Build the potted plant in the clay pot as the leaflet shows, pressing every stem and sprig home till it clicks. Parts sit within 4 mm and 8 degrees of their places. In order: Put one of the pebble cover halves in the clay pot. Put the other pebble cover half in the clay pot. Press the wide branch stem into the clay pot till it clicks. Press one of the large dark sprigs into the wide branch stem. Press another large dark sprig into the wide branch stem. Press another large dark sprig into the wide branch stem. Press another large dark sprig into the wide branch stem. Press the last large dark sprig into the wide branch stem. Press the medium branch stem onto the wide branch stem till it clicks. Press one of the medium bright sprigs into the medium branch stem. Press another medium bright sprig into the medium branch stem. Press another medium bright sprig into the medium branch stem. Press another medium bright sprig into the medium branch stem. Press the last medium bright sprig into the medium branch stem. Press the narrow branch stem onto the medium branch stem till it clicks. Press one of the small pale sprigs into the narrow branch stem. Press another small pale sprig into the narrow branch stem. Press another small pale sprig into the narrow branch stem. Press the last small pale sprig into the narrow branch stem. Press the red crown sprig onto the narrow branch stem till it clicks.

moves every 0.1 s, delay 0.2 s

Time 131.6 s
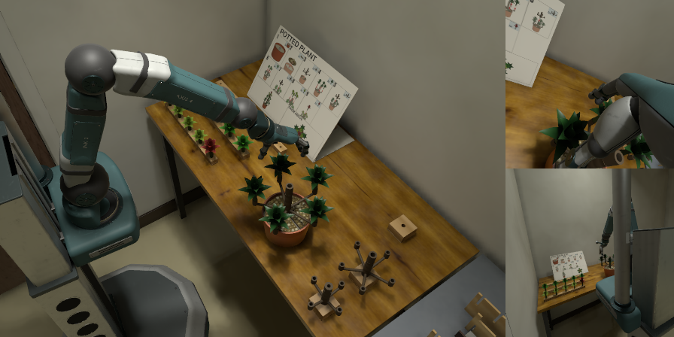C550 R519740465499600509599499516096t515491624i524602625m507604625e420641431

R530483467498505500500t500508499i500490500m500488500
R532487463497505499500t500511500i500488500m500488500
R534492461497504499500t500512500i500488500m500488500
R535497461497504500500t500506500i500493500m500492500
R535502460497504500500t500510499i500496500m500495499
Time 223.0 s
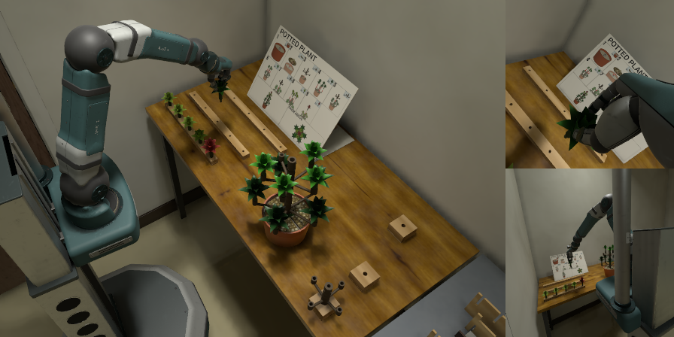C550 R472740537494600506568500573010t516529623i516564625m507545562e414643451

R528480455500511500500
R529480454500512500500
R529480454499512500500
R528481454499511500500
R528481453499512500500
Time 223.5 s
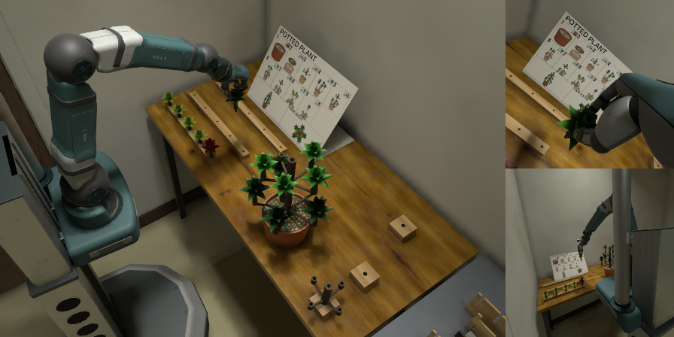C550 R486729513495600507582500558010t516529623i516564625m507545562e409639437

R528482453500512500500
R529482453500512500500
R530483452499512500500
R529484452499512500500
R528486452500512500500
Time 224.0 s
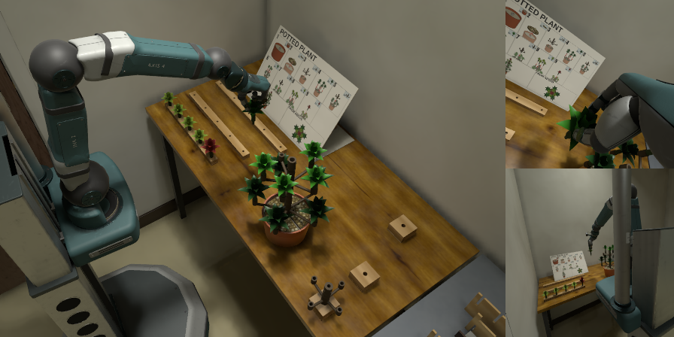C550 R500720490496600508592500539010t516529624i516564625m507545562e405638430

R527488454500512500500
R524491458500510500500
R521495463499509500500
R517499470499507500500
R514502477500505500500t504536483i507463481
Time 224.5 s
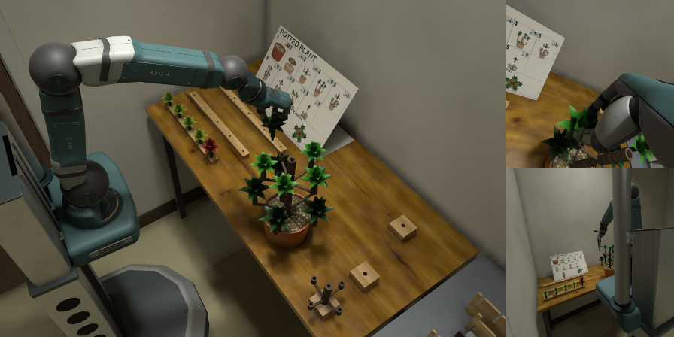C550 R513713468498600509598501519010t516529624i516564625m507545562e405638428

R509503484500503499500t504532486i506467484
Rt503525491i505473489m500501499
Rt502518494i503480493
Rt501517495i503482494
Rm500499501
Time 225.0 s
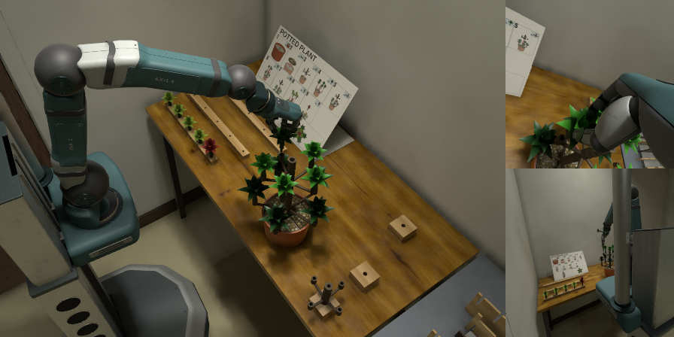C550 R518714460499600509599500512011t516529624i515564625m507546562e408638427

hold
R500500499500500500500
R500502500
R500505501501501498500
R500506501
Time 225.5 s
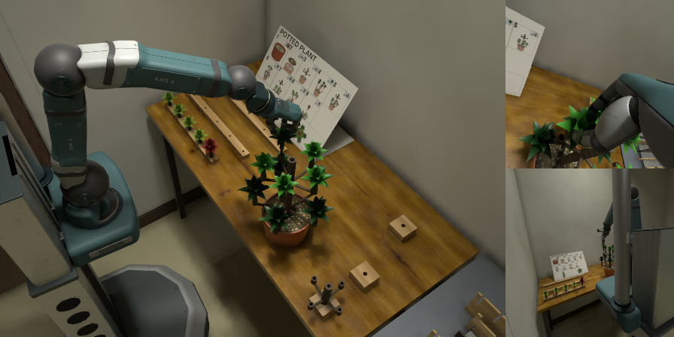C550 R518714459499600509599500512012t515528624i515564625m507545562e408638427

R500505501501500498500
R500506501
R500507500
R500507500
R500506500
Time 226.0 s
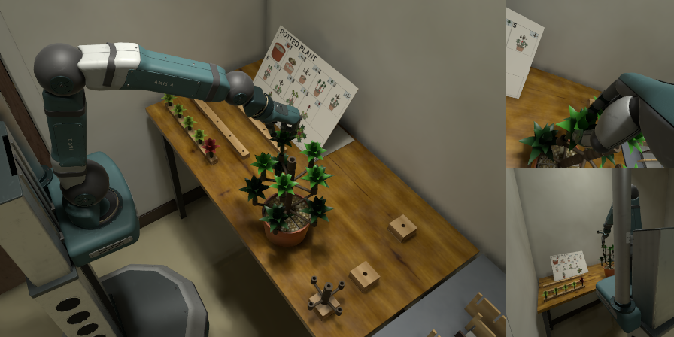C550 R518717460502599510599497512012t515528624i515564625m507545562e408638427

hold
hold
hold
R500504499499498500500
R500507498497497499500
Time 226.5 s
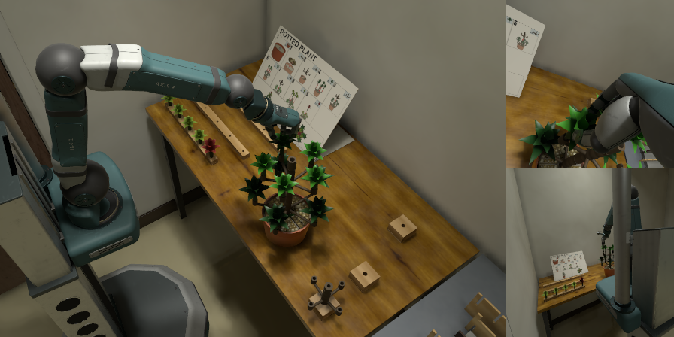C550 R518719460502599510599497512012t515528624i515564625m507545562e408638428

R501507498
R500506499499499500500
R500507500t502521493i504480493
R501510499t502525491i504476490
R501512499t502529489i505472488
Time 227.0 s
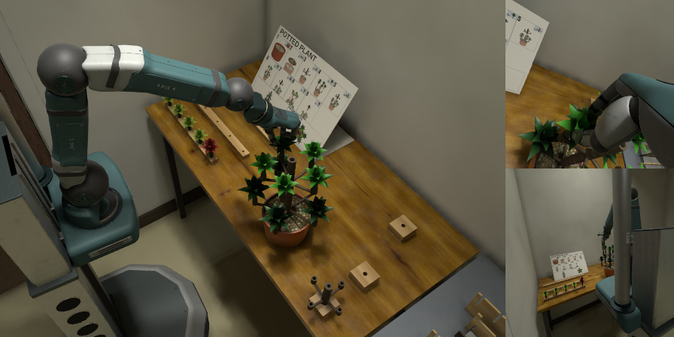C550 R518721459502600508599496515011t516528624i515564625m507545562e409638428

R501514500t503533486i506469485
R501514499t504536484i507465482
Rt504539481i508462479
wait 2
R502507499
R502502499
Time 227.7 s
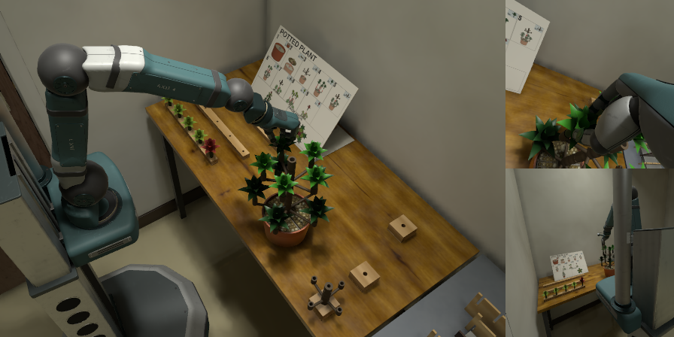C550 R518722459502600508599497515010t516529623i515563624m507545562e410638428

R501499499
R501496499
Rt504536483i507464481
Rt504537483
Rt504539481i507462479
